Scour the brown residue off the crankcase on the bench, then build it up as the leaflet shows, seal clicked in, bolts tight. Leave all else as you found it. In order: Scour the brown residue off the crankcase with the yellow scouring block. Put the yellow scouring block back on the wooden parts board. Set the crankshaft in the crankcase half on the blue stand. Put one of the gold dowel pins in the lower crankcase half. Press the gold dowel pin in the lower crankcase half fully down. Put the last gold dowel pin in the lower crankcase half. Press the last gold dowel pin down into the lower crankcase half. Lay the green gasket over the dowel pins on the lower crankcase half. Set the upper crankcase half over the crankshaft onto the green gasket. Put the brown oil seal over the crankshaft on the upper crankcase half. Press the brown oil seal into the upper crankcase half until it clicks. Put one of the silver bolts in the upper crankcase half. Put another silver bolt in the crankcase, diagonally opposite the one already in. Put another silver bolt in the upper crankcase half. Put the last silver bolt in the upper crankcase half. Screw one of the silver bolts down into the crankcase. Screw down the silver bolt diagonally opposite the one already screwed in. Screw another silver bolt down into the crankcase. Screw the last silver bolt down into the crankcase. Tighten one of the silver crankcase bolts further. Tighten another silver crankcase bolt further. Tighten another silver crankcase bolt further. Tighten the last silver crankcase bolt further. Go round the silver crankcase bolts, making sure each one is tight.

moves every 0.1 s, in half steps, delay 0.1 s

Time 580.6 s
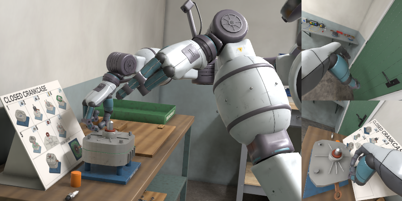C510 R458599656500600500424501435000t524545632i529570636m509554587e558554752 L490537503422561513514496599068t521502653i521382655m509446593e584596474

R503502501500588500500m500500496
R503502501500592500500
R503502501500600500500m500500496
R503502501503604501500t501511495i503487493m500500498e453506437
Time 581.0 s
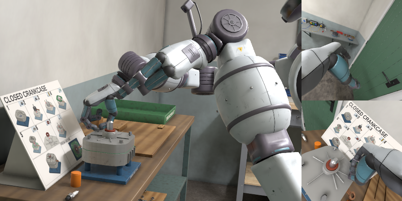C510 R458599656500600499401500489000t525545632i527569636m509554582e556563748 L490537503422561513514496599068t521502653i521382655m509446593e584595474

R502502499503574501500t500504498i501495497m500501500
R499502498503534501500t499500500i499500500m500500502
Rt500499500i499501500
R498502501502502499500i499502500
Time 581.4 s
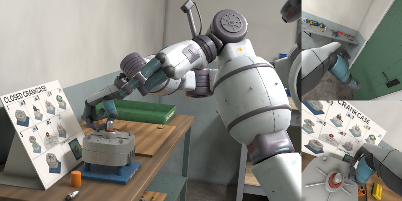C510 R459599656499600499408499539000t524545633i528569636m509555581e550564739 L490537503422561513514496599068t521502653i521382655m509446593e584595474

R500502500502502499500t501499500i500502500
R500502500502498499500t500497500i499504500
R497502499500466500500t500492501i499508500m500500503
R496500500500428500500t500490501i499507499m500500507e535492551
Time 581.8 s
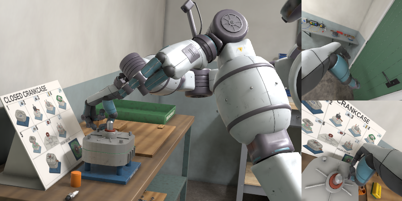C510 R459599656500600500408500540000t525543633i527572636m509554582e550564739 L490537503422561513514496599068t521502653i521382655m509446593e584595474

R499500503500406500500t500495500m500500508
R499498503498400501500t499500500m500500507
R499500498497404499500t500503500e531482543
R496498497496410500500
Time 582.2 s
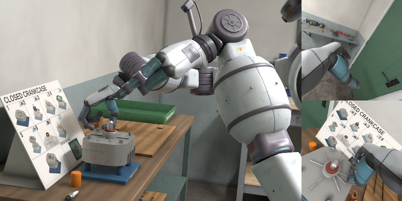C510 R458599656500600502400500493011t524535633i526579635m509554589e556562748 L490537503421561513514496599068t521502653i521382655m509446593e584596474

R496496497496416500500e507486512
R497500499497418499500m499500501
R497498499498418501500
R498500497497416499500
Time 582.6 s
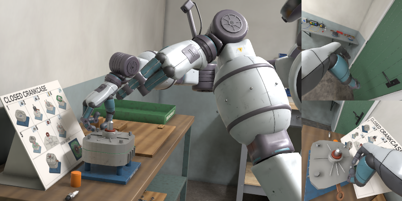C510 R458599656500600501428501431008t524538633i526579635m509554592e558559751 L490537503422561513514496599068t521502653i521382655m509446593e584596474

R498500497497414499500
R499498494499408498500
R500498496500404500500i500499500e444492424
R500498496500428500500t500503500i501496500
